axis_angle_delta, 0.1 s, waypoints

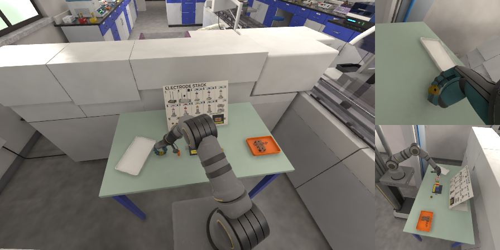R 485 240 13, 0 0 -100, 15 99 0, 17, tips 12 24 104, 20 54 105, 6 53 105. Base. Head -8 48. Camera 18 149 762, 66 -9 -74, -14 -99 0

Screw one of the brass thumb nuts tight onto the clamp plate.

position: 0.1 -0.5 4.3; rotation: -0.01 0.00 -1.00 5.9; gripper: 0.2; thumb: 0.1 1.2 -0.3; index: -0.1 -0.6 -0.2; middle: 0.0 -0.5 -0.2
base: -0.1 0.1 0.0
